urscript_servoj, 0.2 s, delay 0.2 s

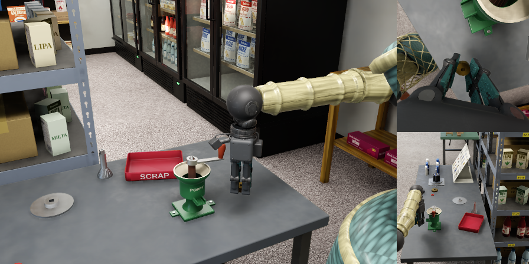R joints 113 48 83 123 -73 -90 -147, 582 -131 110, 1 -1 -100, 66 -75 1, 24. Torso joints 441. Camera -78 490 664, 74 -54 -41, -59 -80 -1
servoj([1.9735, 0.8335, 1.4416, 2.1534, -1.2664, -1.5716, -2.5654])
rq_move(200)
set_torso([0.441])

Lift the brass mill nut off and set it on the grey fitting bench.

servoj([1.9070, 0.8596, 1.3710, 2.2148, -1.3744, -1.4915, -2.5388])
rq_move(255)
set_torso([0.442])
